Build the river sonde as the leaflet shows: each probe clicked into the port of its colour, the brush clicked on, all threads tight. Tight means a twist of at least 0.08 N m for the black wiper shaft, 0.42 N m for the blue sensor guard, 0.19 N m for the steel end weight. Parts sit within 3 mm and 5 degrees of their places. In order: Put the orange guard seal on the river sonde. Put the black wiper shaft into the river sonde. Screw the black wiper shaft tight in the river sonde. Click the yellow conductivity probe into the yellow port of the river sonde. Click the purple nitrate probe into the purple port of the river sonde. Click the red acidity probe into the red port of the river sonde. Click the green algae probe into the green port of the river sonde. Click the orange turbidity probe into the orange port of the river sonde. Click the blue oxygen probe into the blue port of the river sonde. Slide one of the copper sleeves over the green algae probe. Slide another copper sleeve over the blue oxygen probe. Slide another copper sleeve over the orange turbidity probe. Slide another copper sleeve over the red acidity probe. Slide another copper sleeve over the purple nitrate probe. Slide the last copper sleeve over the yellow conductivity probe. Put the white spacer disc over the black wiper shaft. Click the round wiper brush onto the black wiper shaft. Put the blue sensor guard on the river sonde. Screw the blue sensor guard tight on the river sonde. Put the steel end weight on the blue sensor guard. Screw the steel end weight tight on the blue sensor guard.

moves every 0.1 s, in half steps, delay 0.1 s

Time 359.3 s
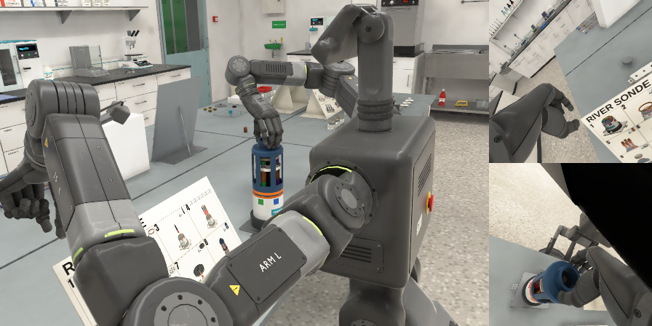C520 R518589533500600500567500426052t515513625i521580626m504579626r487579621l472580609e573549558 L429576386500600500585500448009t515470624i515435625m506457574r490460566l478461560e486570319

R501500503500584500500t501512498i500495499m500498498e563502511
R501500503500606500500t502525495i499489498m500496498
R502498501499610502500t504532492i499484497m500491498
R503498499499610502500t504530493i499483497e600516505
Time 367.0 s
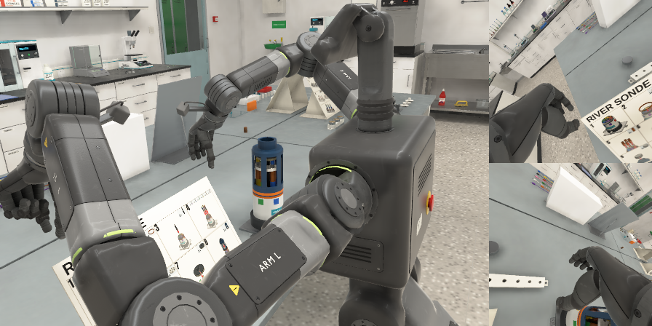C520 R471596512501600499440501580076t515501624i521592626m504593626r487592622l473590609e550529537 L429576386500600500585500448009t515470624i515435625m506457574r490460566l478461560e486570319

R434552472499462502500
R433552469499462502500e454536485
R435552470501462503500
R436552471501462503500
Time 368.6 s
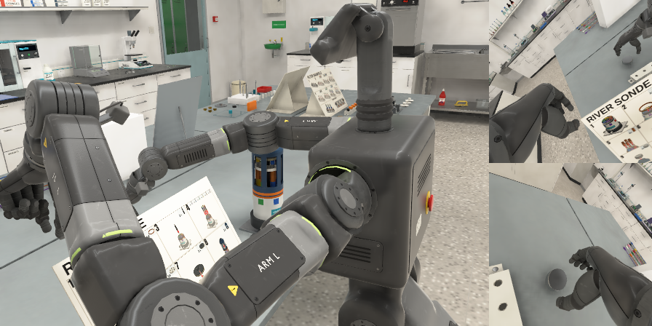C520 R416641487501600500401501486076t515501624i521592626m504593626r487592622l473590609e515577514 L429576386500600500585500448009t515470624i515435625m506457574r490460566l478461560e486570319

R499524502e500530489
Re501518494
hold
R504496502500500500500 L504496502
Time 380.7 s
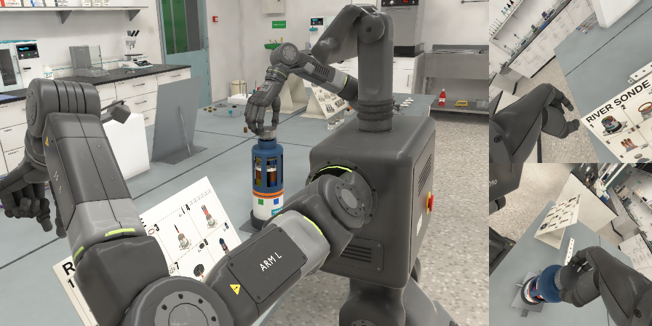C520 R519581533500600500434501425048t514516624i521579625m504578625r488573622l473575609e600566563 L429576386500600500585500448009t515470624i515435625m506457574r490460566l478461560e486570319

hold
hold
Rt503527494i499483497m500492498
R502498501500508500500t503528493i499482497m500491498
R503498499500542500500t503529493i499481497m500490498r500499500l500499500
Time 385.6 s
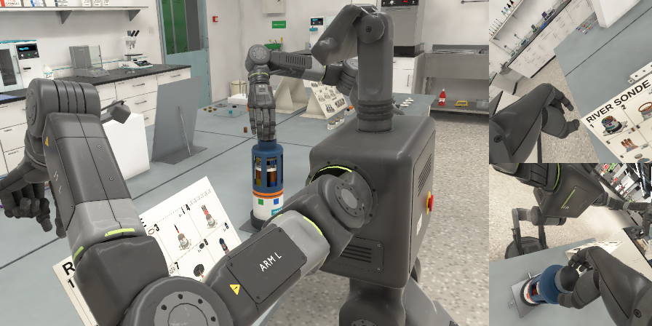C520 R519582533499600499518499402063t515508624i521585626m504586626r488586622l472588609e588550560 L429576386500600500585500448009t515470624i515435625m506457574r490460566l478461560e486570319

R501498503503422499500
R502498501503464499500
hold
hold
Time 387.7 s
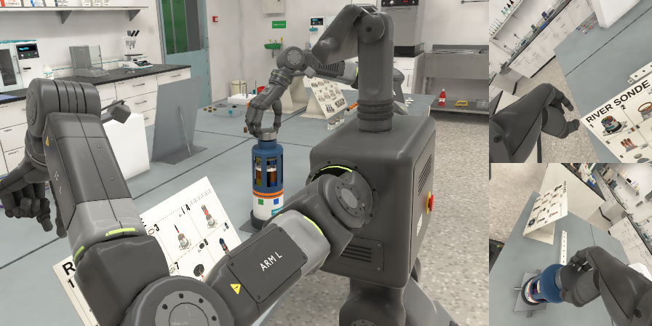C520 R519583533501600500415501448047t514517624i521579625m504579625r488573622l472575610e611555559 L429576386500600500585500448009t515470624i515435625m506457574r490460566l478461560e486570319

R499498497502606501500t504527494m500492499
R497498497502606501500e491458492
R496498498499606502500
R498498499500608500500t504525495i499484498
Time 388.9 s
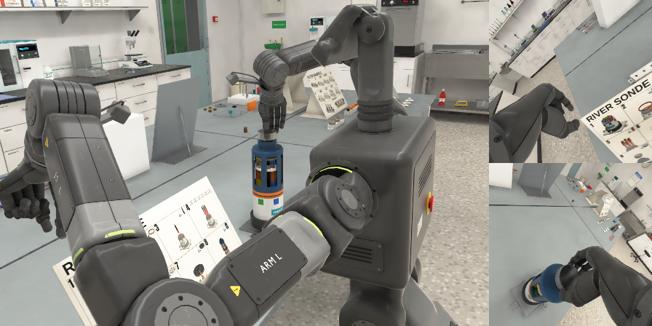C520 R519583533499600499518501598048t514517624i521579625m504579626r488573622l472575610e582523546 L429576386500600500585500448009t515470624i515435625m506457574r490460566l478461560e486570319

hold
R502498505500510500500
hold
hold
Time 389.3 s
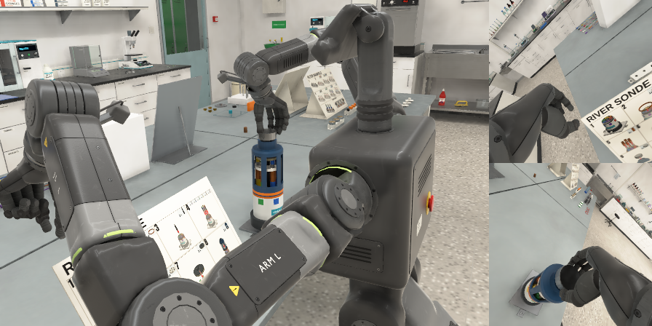C520 R518583533500600500552500586048t514517624i521580626m503579625r488573622l472575610e575521542 L429576386500600500585500448009t515470624i515435625m506457574r490460566l478461560e486570319

Rt503523496i500486498m501493499
R500498504500492500500t501510499i500494500m501497500
R501498503500456500500t500499500i500501500m500501500
R499498502499416502500r500501500l500501500e555516523
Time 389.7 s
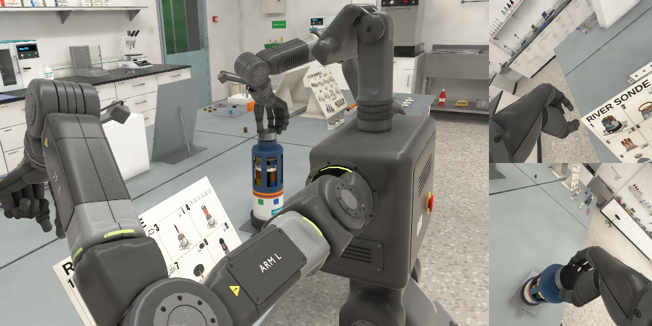C520 R518583533500600500548500588049t515516625i521580626m504579626r488573622l472575610e575521542 L429576386500600500585500448009t515470624i515435625m506457574r490460566l478461560e486570319

R501498503499394502500t500499500i500502500m500502500r500502500l500502500
R502498501500390500500t500498500i500502500m500502500r500503500l500504500
R502498501500390500500t500497500i500504500m500504500r500505500l500505500e590562543
R502500501500390500500t500493500i500505500m500505500r500511500l500510500
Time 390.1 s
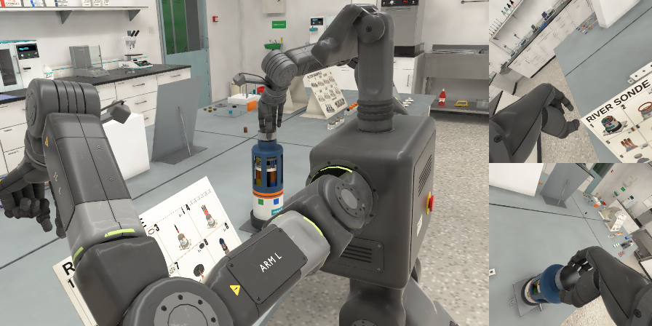C520 R518583533500600500476500597054t515513625i521582626m503581626r488576622l472578610e589527549 L429576386500600500585500448009t515470624i515435625m506457574r490460566l478461560e486570319

R502500501500392500500t500495500i500503500
R502500501499390502500i500501500l501506499e585590525
R502500501499390502500i500499500
R502500501499394502500
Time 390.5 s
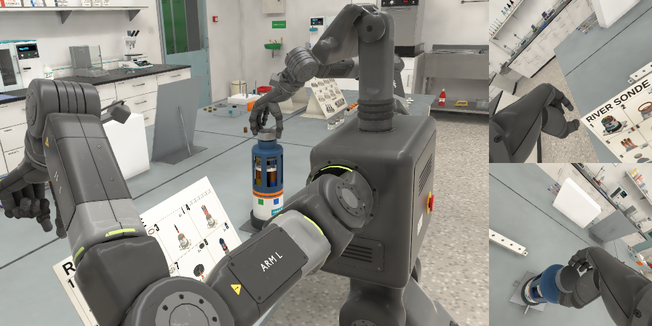C520 R518582533500600500415500552063t515508625i521586626m503586626r488586622l472587609e607544556 L429576386500600500585500448009t515470624i515435625m506457574r490460566l478461560e486570319

R501500503500396500500m501500500
R501500503498396499500
R501500503498394499500e491514505
R499498502497394501500
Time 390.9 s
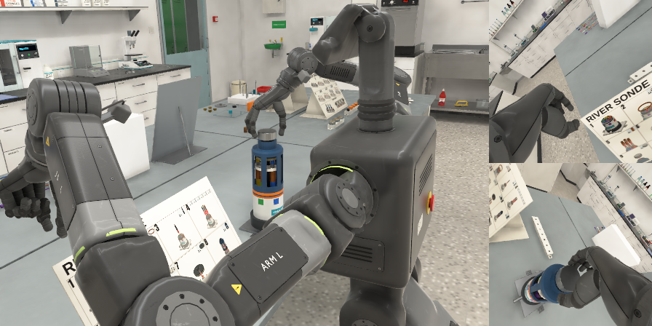C520 R519583533501600501402501480063t515508625i521585626m504586626r488586622l473588609e614555558 L429575386500600500585500448009t515470624i515435625m506457574r490460566l478461560e486570319

R499498502497394501500
R499500502500392500500e437484510
R499500502500390500500
R499500502500388500500e409476505
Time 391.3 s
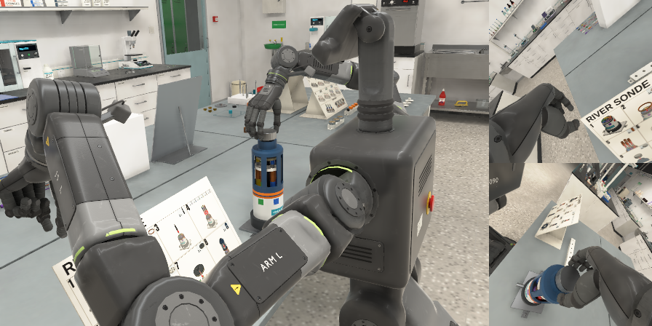C520 R519582533500600500443500418063t515508625i521585626m504586626r488586622l473588609e606554560 L429575386500600500585500448009t515470624i515435625m506457574r490460566l478461560e486570319

R499500502500390500500
R499500502500390500500e402482495
R499500502501390498500
R501500503501390498500e409484485
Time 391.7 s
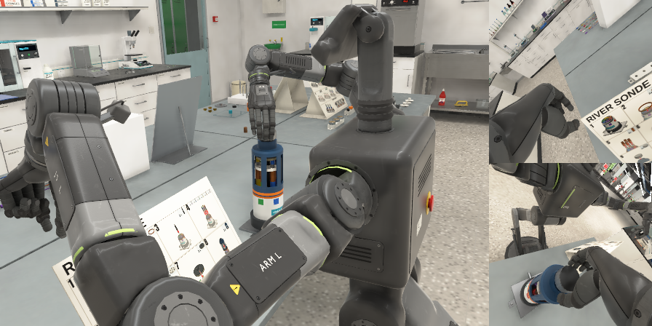C520 R519583533499600499518499402063t515508625i521585626m504586626r488586622l473588609e587551560 L429576386500600500585500448009t515470624i515435625m506457574r490460566l478461560e486570319

R501500503501422498500
R502498501503462499500
hold
hold
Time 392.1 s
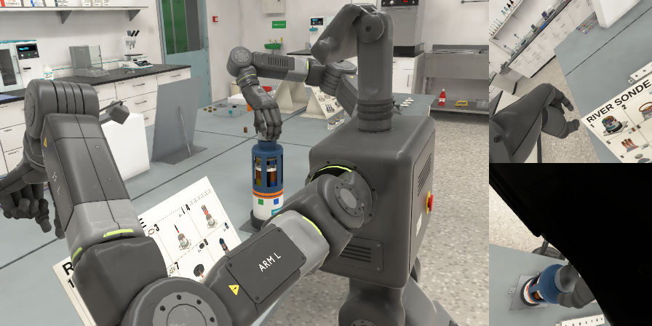C520 R518583533500600500559500420063t515508625i521585626m504586626r488586622l473588609e574549558 L429576386500600500585500448009t515470624i515435625m506457574r490460566l478461560e486570319

R504500502500500500500
hold
Rt500503500i500498500m500496500r500496500l500495500
Rt500509500i500492500m500490500r500491500l500489500
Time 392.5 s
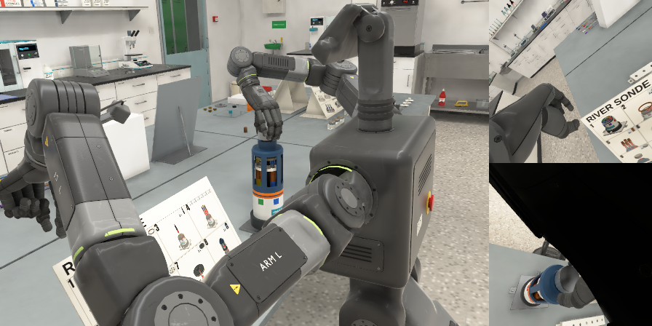C520 R519583533500600500560500420063t515508625i521585626m504586626r488586622l473588609e574549558 L429576386500600500585500448009t515470624i515435625m506457574r490460566l478461560e486570319

Rt500511500i500490500m500489500r500490500l500494500
Rt500505500i500498500m500499500r500495500l500497500
R501498503500514500500t501514498i500495499m500498499r500498500l500499500
R501498503500554500500t502525495i500490498m500495498
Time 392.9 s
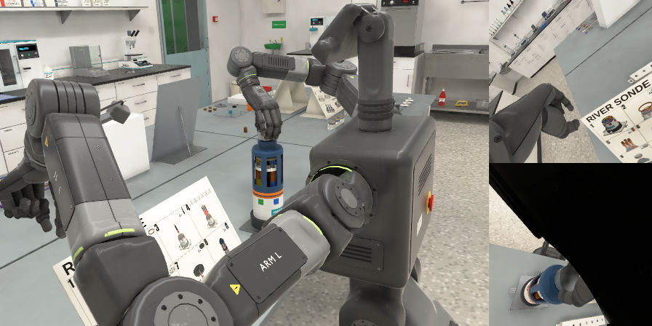C520 R519583533500600500559500419051t515513625i521580626m504579626r488577622l473580609e574549558 L429576386500600500585500448009t515470624i515435625m506457574r490460566l478461560e486570319

R502498501500590500500t502528494i500486498m500492498e573506512
R504498500499606502500t502528493i499483497m500489498r500499500l500499500
R505498498499610502500i499482497r500496500l500496500
R503498497500610500500t503528493e597514502
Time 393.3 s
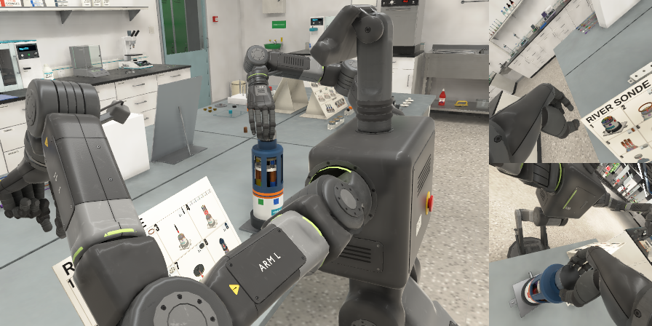C520 R519583533500600500501500400047t514517624i521579625m504579625r488576622l473578609e586550560 L429576386500600500585500448009t515470624i515435625m506457574r490460566l478461560e486570319

R501498498500610500500
R501498498502610501500
R501498498501610503500t504527494i499484498
R501498498499608502500t504525494e564512488
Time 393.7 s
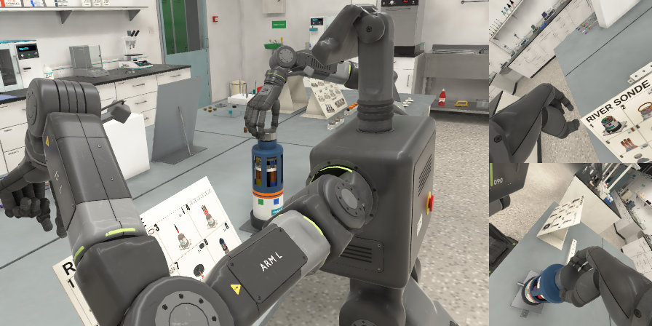C520 R519583533501600500430501429047t514517624i521579625m504578625r488572622l473575609e605554560 L429575386500600500585500448009t515470624i515435625m506457574r490460566l478461560e486570319

R499498497500606500500t504524495i499485498m501490498
R499498497500606500500t503523495m501491498
R498498499502604501500t503522496i499486498
R498498499502604501500t503521496i499487498e483460493
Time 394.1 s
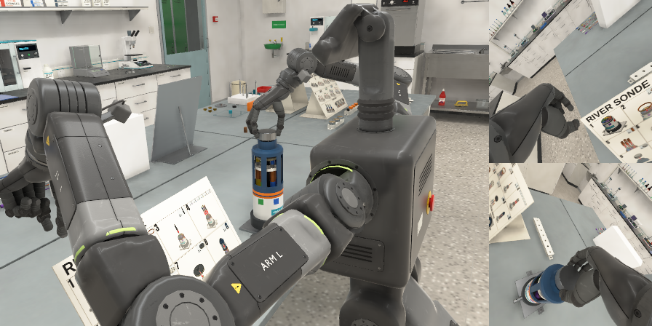C520 R519583533500600499400500496047t514516624i521579626m504578626r488572622l473575609e614555558 L429575386500600500585500448009t515470624i515435625m506457574r490460566l478461560e486570319

R498498499501606498500m500492498
R498498499501606498500e443418485
R497498501501610498500
R497498501503612499500t504523495i499486498m501491498e412402467
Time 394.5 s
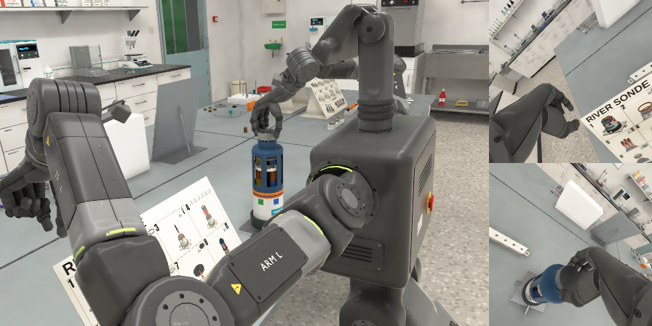C520 R519583533500600499425501566048t514516624i521579626m504578625r488572622l473575609e608545556 L429575386500600500585500448009t515470624i515435625m506457574r490460566l478461560e486570319

R497498501503610499500
R499498502502610496500e400420453
R499498502501612498500t503525495i499485498
R499498502501612498500i499485497
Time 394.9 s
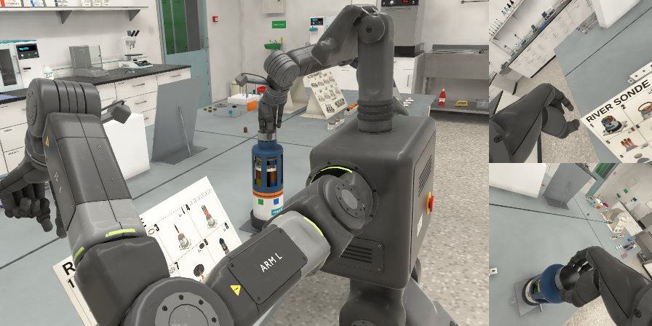C520 R519583533499600499493501600048t515516624i521579626m504578625r488572622l473575609e591527549 L429575386500600500585500448009t515470624i515435625m506457574r490460566l478461560e486570319

R498498504501606498500e421468462
R500498504499572497500
R501498503501530498500
hold
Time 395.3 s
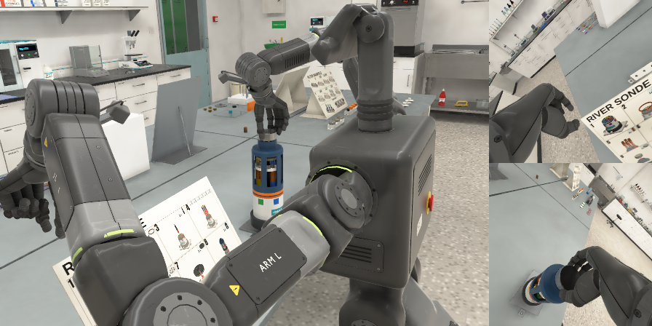C520 R518583533499600500552501586048t514516624i521579625m504578625r488572622l473575609e576520542 L429576386500600500585500448009t515470624i515435625m506457574r490460566l478461560e486570319

Rt504526494
hold
hold
R500496504
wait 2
Rt502515498i500492499m500495499
R500496504500492500500t500501500i500499500m500499500
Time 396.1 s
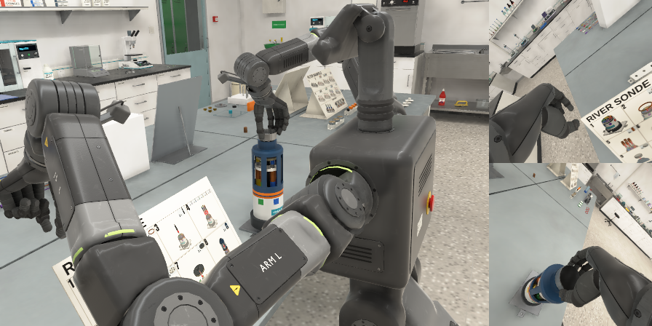C520 R518583533500600500552500585048t515516624i521579625m504578625r488572622l473575609e575520542 L429576386500600500585500448009t515470624i515435625m506457574r490460566l478461560e486570319

R500496504500456500500t500499500i500501500m500501500r500501500l500501500
R501498503500416500500t500499500i500502500m500502500r500502500l500502500
R502498501500394500500t500499500i500503500m500502500r500503500l500503500e577532535
R504498502500390500500t499499500i500503500m500503500r500504500l500504500
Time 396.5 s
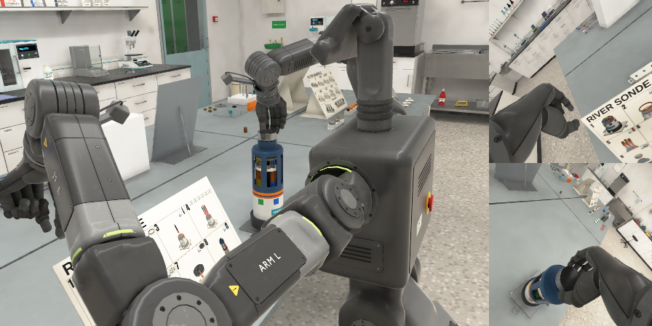C520 R518583533500600500515500599052t515513625i521581625m504580626r488574622l473576609e580522545 L429576386500600500585500448009t515470624i515435625m506457574r490460566l478461560e486570319

R504498502500390500500t499493500i500506500m500506500r500511500l501508500
R502500501500388500500i500504500m500504500r500511500l501508500e596576541
R502502501500390500500t500496500i500502500
R503500499499392502500t500500499
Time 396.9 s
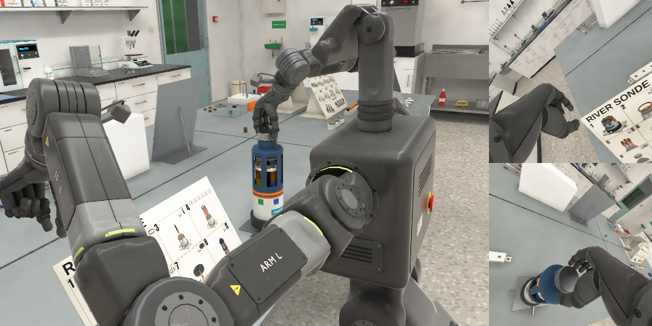C520 R518583533501600500441500580063t514507625i521586625m504585626r488585622l473585609e599534553 L429575386500600500585500448009t515470624i515435625m506457574r490460566l478461560e486570319

R502500501499392502500t500501500l499502500
R502500501500392500500t500501500e554570510
R501500503498396499500l499502500
R499498502497396501500
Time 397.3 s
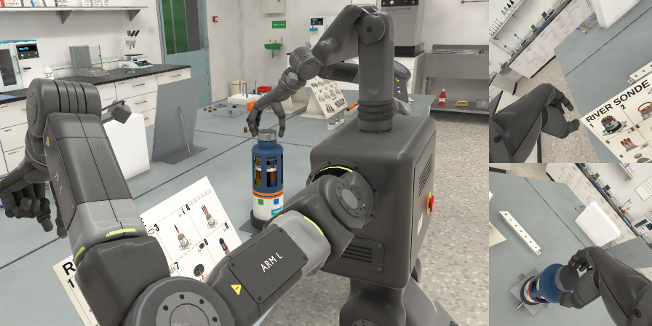C520 R519583533501600501401501517063t515508625i521586625m504585626r488586622l472587609e613551557 L429576386500600500585500448009t515470624i515435625m506457574r490460566l478461560e486570319

R499500502497396501500
R501500503498396499500e475502509
R499500502500394500500
R499500502499392502500e438478508
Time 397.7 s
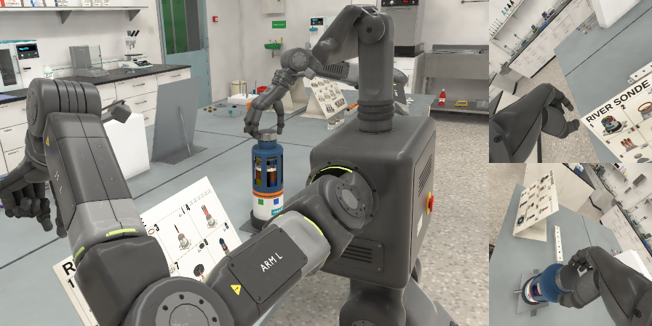C520 R519583533501600500416501446062t515508625i521586625m504585626r488586622l472588609e612556559 L429575386500600500585500448009t515470624i515435625m506457574r490460566l478461560e486570319

R499500502499390502500
R499498502500388500500
R499500502501390498500e404480501
R499500502501390498500
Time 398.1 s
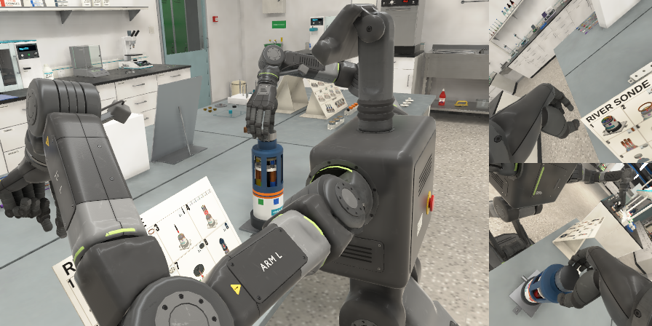C520 R519583533500600500479500402062t515508625i521586625m504585626r488586622l472588609e597552561 L429576386500600500585500448009t515470624i515435625m506457574r490460566l478461560e486570319

R500500500500390500500e406486491
R502500501500392500500
R502500501501420498500
R501500503503464499500e471492492
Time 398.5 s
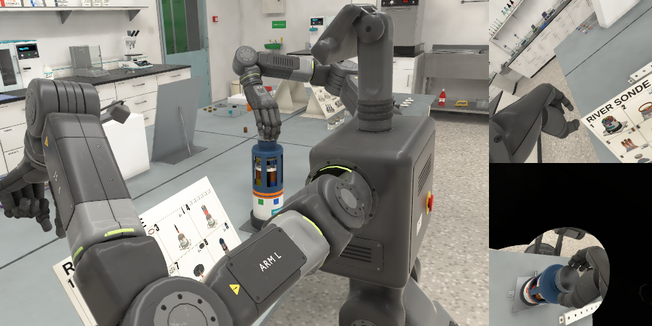C520 R519583533499600499553499415062t515508625i521586625m504585626r488586622l472588609e578549559 L429576386500600500585500448009t515470624i515435625m506457574r490460566l478461560e486570319

hold
hold
hold
hold
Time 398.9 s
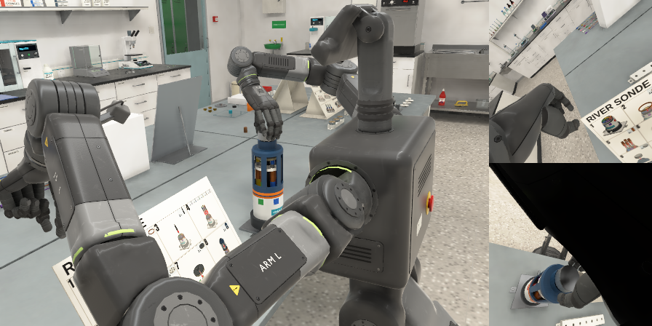C520 R519583534500600500559500419062t515508625i521586625m504585626r488586622l472588609e575548558 L429576386500600500585500448009t515470624i515435625m506457574r490460566l478461560e486570319

hold
R503500499
hold
hold
hold
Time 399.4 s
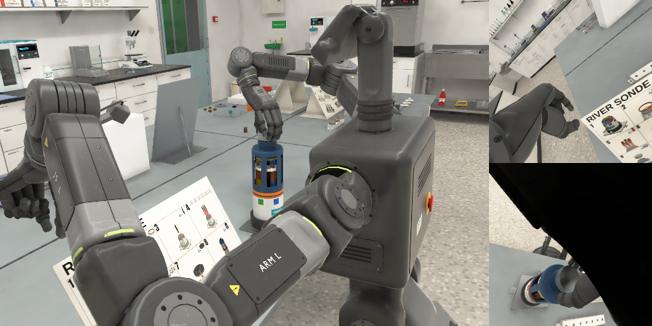C520 R519583533500600500559500419062t515508625i521586625m504585626r488586622l472588609e575548558 L429576386500600500585500448009t515470624i515435625m506457574r490460566l478461560e486570319

Rt500503500i500496500m500496500r500496500l500495500
Rt500509500i500491500m500490500r500491500l500490500
Rt500503500i500499500m500499500r500494500l500494500
R502500501500508500500t501512499i500494500m501497499r500494500l500496500
R502500501500544500500t502521497i500490499m501495499l500498500
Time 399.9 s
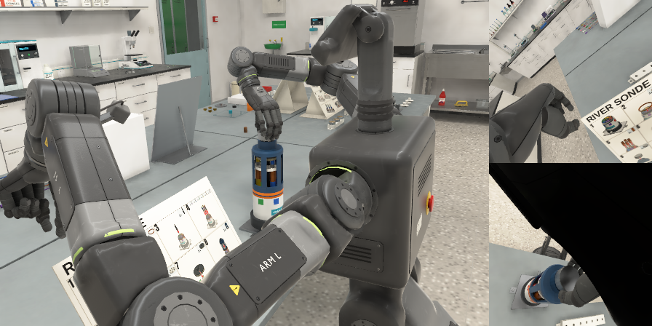C520 R519583533500600500559500419053t515513625i521581625m504580626r488579622l472580609e575548558 L429576386500600500585500448009t515470624i515435625m506457574r490460566l478461560e486570319

R502498501500584500500t502528494i500485498m500492498e564508512
R504498502500606500500
R504498500499610502500t503528493i499482497m500490498r500496500l500496500e596512508
R504498500499610502500
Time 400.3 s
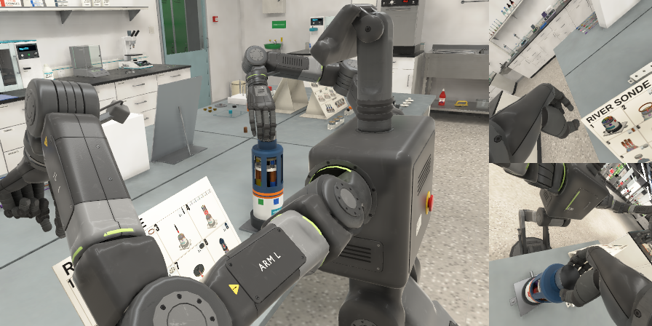C520 R519583534501600501504501400048t514517624i521580626m504579625r488576622l472578609e585550560 L429576386500600500585500448009t515470624i515435625m506457574r490460566l478461560e486570319

R503498499499610502500
R501498498499612502500e590518493
R501498498499612502500
R501498498499608502500
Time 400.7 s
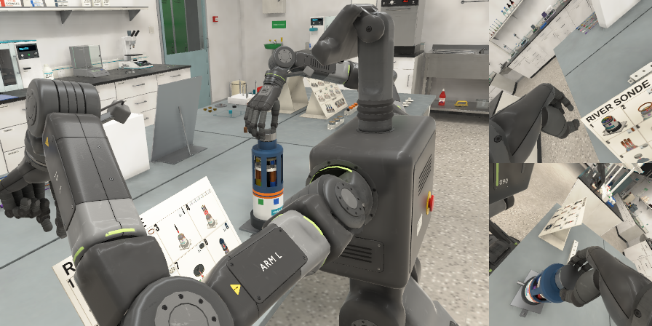C520 R519583533501600500432501427047t514517624i521580626m504579625r488573622l472574609e604553560 L429576386500600500585500448009t515470624i515435625m506457574r490460566l478461560e486570319

R498498499500604500500t504526494i499482497
R498498499500606500500e528494490
R498498499500604500500t504525494i499483497
R498498499500604500500t503524494i499484497m500491498
